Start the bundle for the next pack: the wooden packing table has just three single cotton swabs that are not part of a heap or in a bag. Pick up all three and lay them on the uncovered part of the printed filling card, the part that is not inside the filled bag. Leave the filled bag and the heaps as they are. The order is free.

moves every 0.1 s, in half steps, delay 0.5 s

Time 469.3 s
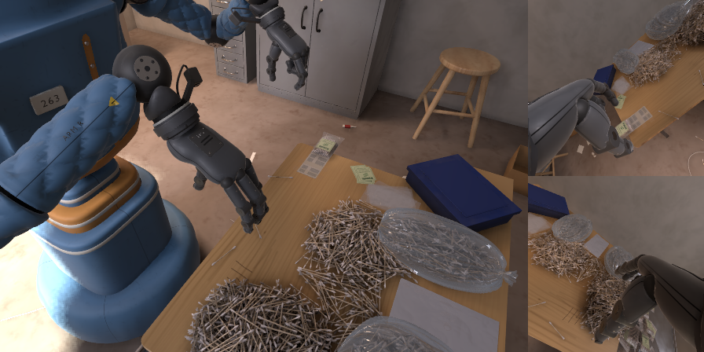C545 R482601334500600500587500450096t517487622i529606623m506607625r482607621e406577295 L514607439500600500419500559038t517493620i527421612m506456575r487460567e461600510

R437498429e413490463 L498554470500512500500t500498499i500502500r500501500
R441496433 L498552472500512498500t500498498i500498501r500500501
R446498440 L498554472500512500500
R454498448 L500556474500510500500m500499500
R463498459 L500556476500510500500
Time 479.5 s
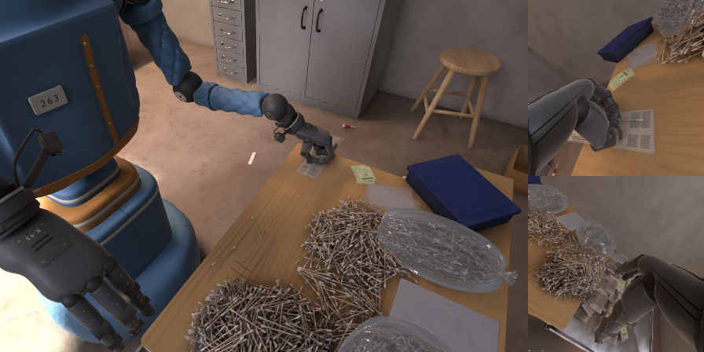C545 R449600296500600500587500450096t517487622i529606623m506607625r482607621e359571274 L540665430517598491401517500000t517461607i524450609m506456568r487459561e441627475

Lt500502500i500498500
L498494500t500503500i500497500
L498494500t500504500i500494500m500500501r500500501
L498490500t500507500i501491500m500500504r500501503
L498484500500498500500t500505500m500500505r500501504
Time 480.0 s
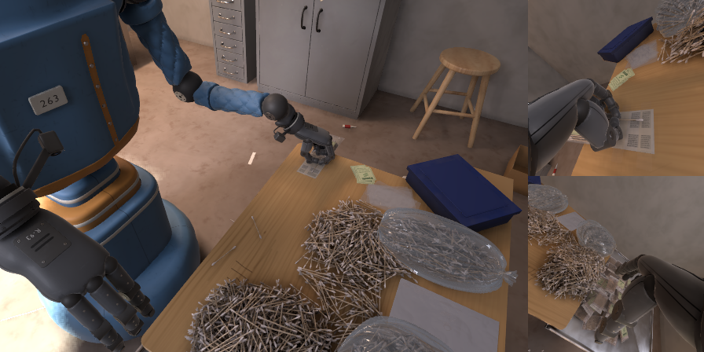C545 R449600296500600500587500450096t517487622i529606623m506607625r482607621e359571274 L541665430517598491401517500000t517461607i524450609m506456568r487459561e441627475

L492472493500490502500t500503501m500500505r500501504
L483464481500482504500r500500503
L469464462500478506500e503504458
L456468442502478506500e512500471
L447474432502478506500e522496478
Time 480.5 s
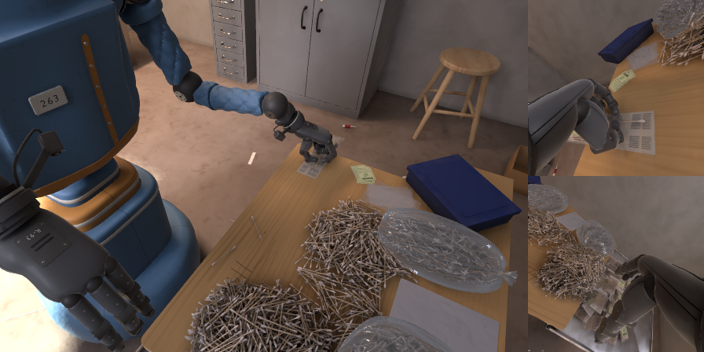C545 R449600296500600500587500450096t517487622i529606623m506607625r482607621e359571274 L540663430517598491401517499002t517468607i525441609m506456572r487460563e441627475

L443482429502476506500e528492476
L443488427502476506500e532490470
L443492427500478506500e535488463
L443496427500478506500e524492448
L443496427500476506500e503496428
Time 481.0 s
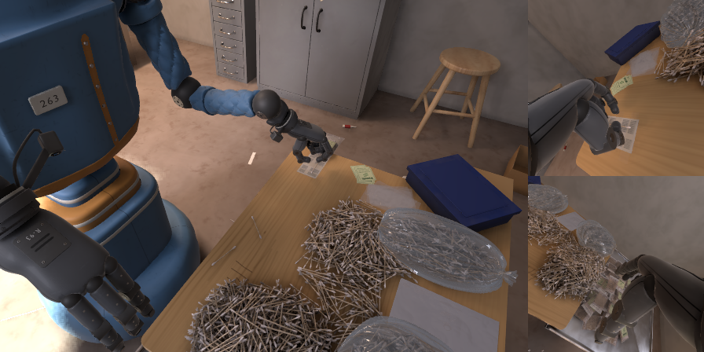C545 R449601296500600500587500450096t517487622i529606623m506607625r482607621e359571274 L531655418513599494403512480004t517468608i525439609m506456574r487460566e442628467

L441500427499478508500
L441502427501478508500
L441504427502478506500e490486419
L443504429500478506500e511476433
L449508438500476506500e519472441
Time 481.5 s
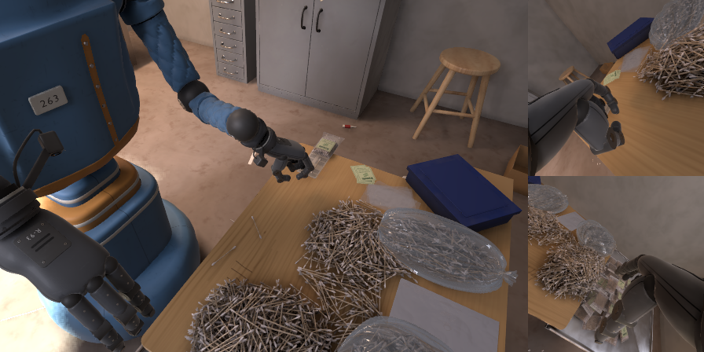C545 R449601296500600500587500450096t517487622i529606623m506607625r482607621e359571274 L515653397509600497409507459004t517468608i525439609m506456574r487460566e448626454

L456510446500478506500e516472443
L469510460500480506500e512476451
L480506474500482506500
L489502489500488504500
hold
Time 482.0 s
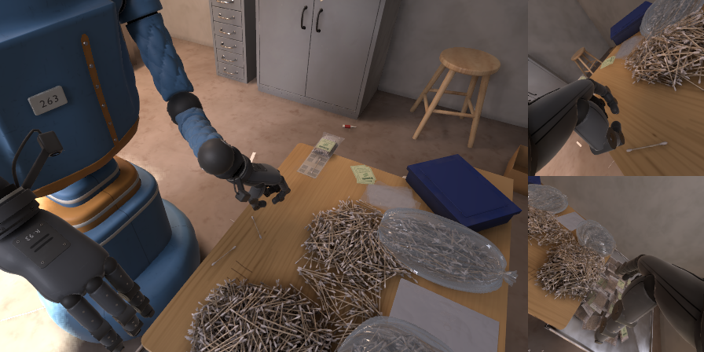C545 R449600296500600500587500450096t517487622i529606623m506607625r482607621e359571274 L499655378504600500420503440004t517468608i525439609m506456574r487460566e447621434

hold
hold
hold
hold
L502498504
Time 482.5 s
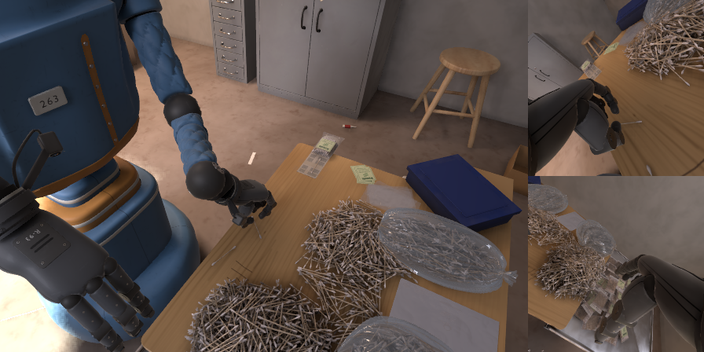C545 R449600296500600500587500450096t517487622i529606623m506607625r482607621e359571274 L494657371500600500429500430004t517468608i525439609m506456574r487460566e447618426

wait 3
L498508504
L498520504e506500504
L498526504e510498505
L500524504e508498505
L498518502e508498503
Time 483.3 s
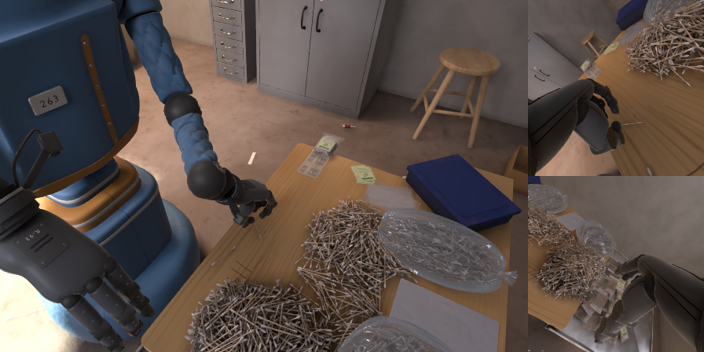C545 R449600296500600500587500450096t517487622i529606623m506607625r482607621e359571274 L495658371500600500429500430004t517468608i525439609m506456574r487460566e447618426

L498514502e510496501
L500510502e510494501
L500506502e510494501
hold
hold
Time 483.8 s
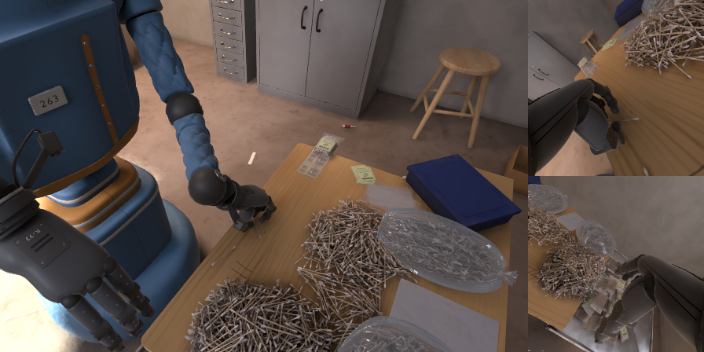C545 R449600296500600500587500450096t517487622i529606623m506607625r482607621e359571274 L494664372500600500429500430004t517468608i525439609m506456574r487460566e449618428

Lt500497500i500502500
Lt500495500i499505500
hold
Lt500496500i499505500
Li499505500
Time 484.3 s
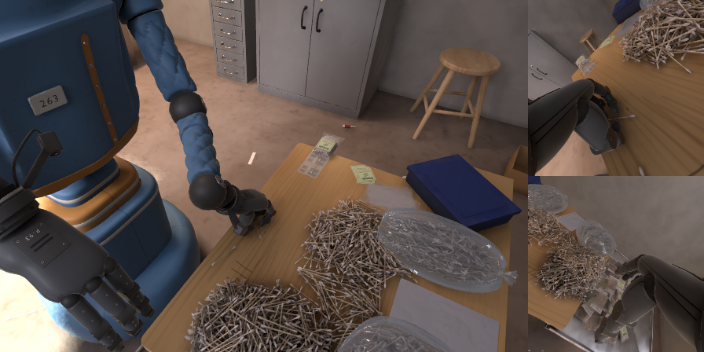C545 R449600296500600500587500450096t517487622i529606623m506607625r482607621e359571274 L494666372500600500429500430004t517468607i525439609m506456574r487460566e450617428

L500498502t500498500
Lt500497500i500504500
Lt500497500
Lt500496500
Lt500501500
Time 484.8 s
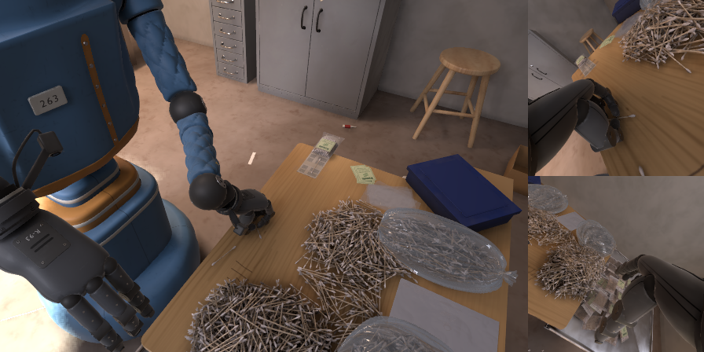C545 R449600296500600500587500450096t517487622i529606623m506607625r482607621e359571274 L494666372500600500429500430000t517463607i525446609m506456574r487460566e450617428

Lt501499499i500503498m500500499r500500499
Lt501498498m500500497r500500497
Li500504498
L500492502m500500497r500500497
L500484502500502500500m500500497r500500497e512496501
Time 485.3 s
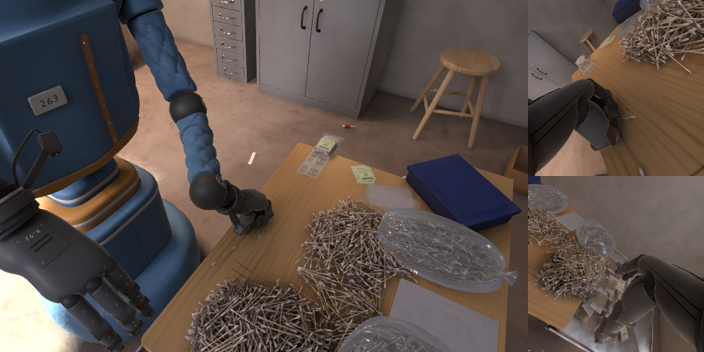C545 R449600296500600500587500450096t517487622i529606623m506607625r482607621e359571274 L494666372500600500429500430000t517460607i524449609m506456574r487460566e450617428

L500476502500506498500t501497499i500503498m500500497e519494508
L500472502498512496500r500499498e519496513
L498472502498518496500e517500519
L498476502500522496500
L498486502500514496500
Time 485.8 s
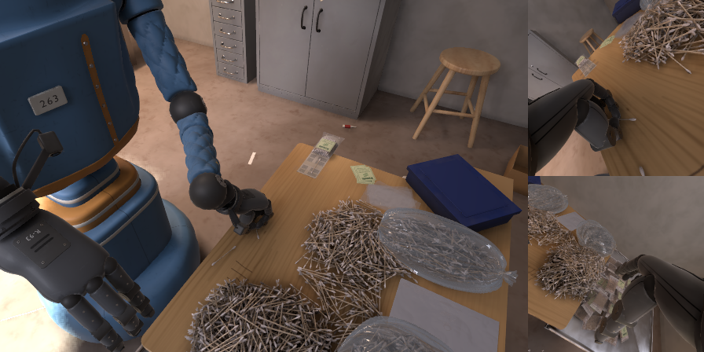C545 R449601296500600500587500450096t517487622i529606623m506607625r482607621e359571274 L494665372500600500428500430000t517461607i524450609m506456570r487460562e451617429

hold
hold
hold
L511492519498508500500
L525488536498516498500
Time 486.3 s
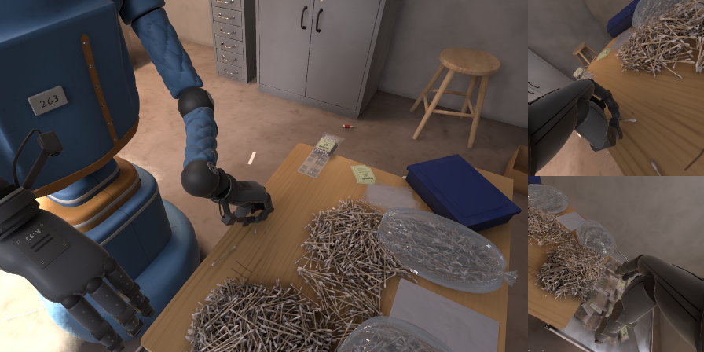C545 R449601296500600500587500450096t517487622i529606623m506607625r482607621e359571274 L494659372504600500419503441000t517461607i524450609m506456569r487459560e455618434

L540488555498518496500
L547488568500518494500
L550490574500518494500
L552490576498518496500e531490589
L554492578498518496500e529484592
